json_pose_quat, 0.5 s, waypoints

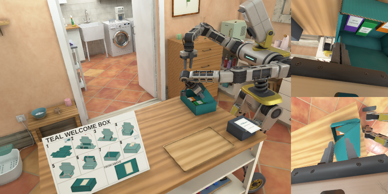R 476 -166 264, 0 0 -100, -100 -8 0, 30. L 468 51 137, -62 -3 -79, 1 -100 3, 2. Base. Camera 1062 1075 800, -18 -85 -49, -97 24 -6
{"right": {"position": [0.476, -0.166, 0.264], "rotation": [0.001, -0.733, 0.680, -0.001], "gripper": 0.030}, "left": {"position": [0.468, 0.051, 0.137], "rotation": [0.014, 0.945, 0.001, -0.326], "gripper": 0.002}, "base": [0.000, 0.000, 0.000]}

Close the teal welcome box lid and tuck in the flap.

{"right": {"position": [0.488, -0.093, 0.248], "rotation": [0.000, -0.722, 0.692, -0.001]}, "left": {"position": [0.469, 0.051, 0.137], "rotation": [0.015, 0.946, 0.000, -0.325], "gripper": 0.000}}
